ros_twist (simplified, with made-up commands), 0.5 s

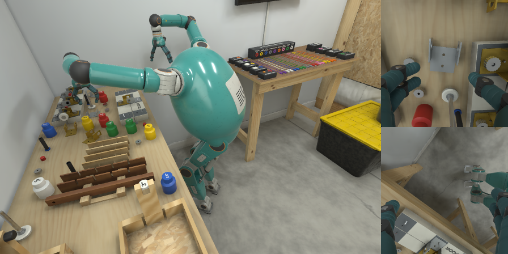R 356 -201 1061, 0 0 -100, -100 1 0, 126, tips 0 -75 146, 12 74 147, -12 74 147. L 589 262 955, 1 1 -100, 77 64 1, 68, tips 0 43 145, 12 -42 147, -12 -42 147. Base. Camera -387 948 1443, 36 -73 -57, -92 -40 -7

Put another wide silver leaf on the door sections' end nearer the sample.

right_twist: {linear: {x: 0.000, y: 0.000, z: 0.000}, angular: {x: 0.00, y: 0.00, z: 0.00}}
right_gripper: {position: 0.126}
right_thumb: {thumb_x: 0.000, thumb_y: 0.000, thumb_z: 0.000}
right_index: {index_x: 0.000, index_y: 0.000, index_z: 0.000}
right_middle: {middle_x: 0.000, middle_y: 0.000, middle_z: 0.000}
left_twist: {linear: {x: 0.000, y: -0.001, z: -0.027}, angular: {x: 0.00, y: 0.01, z: 0.13}}
left_gripper: {position: 0.069}
left_thumb: {thumb_x: 0.000, thumb_y: 0.000, thumb_z: 0.000}
left_index: {index_x: 0.000, index_y: 0.000, index_z: 0.000}
left_middle: {middle_x: 0.000, middle_y: 0.000, middle_z: 0.000}
cmd_vel: {linear: {x: 0.000, y: 0.000}, angular: {z: 0.000}}
